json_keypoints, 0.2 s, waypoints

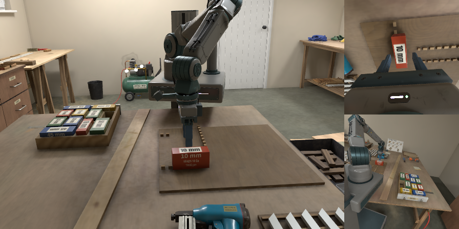R 605 131 106, -1 0 -100, -96 -27 1, 59. Base. Camera 1427 267 485, -92 -21 -34, -21 98 -3
{"arm": {"points": [605.7, 130.7, 226.3, 642.9, 141.7, 106.1, 566.9, 120.4, 106.5]}, "base": [0.0, 0.0, 0.000]}

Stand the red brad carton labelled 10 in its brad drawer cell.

{"arm": {"points": [608.0, 138.6, 226.2, 645.5, 150.0, 106.1, 569.5, 128.7, 106.3]}}
